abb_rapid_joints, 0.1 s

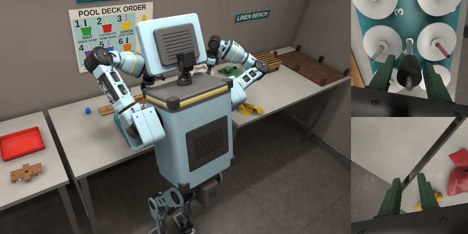R joints 137 85 -92 124 106 -109 -6, 334 -410 264, 0 0 -100, 74 -68 0, 26. L joints 148 13 -115 117 -60 63 156, 351 22 196, 0 0 -100, -93 37 0, 46. Torso joints 458. Base. Camera -671 648 1086, 59 -49 -64, -58 -81 9
T_ROB_R: MoveAbsJ [136.9,84.5,-91.6,123.7,106.4,-109.3,-5.6], vmax, fine, tool0;
T_ROB_R: g_MoveTo 26.0;
T_ROB_L: MoveAbsJ [148.3,13.4,-115.1,116.6,-60.0,62.9,155.9], vmax, fine, tool0;
T_ROB_L: g_MoveTo 46.2;
Set_torso [458.0];
Set_base [0.0,0.0,0.0];

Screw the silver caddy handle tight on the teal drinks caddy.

T_ROB_L: MoveAbsJ [148.2,13.5,-115.1,116.6,-60.1,62.9,155.6], vmax, fine, tool0;
T_ROB_L: g_MoveTo 20.3;
Set_base [0.0,-0.1,0.0];
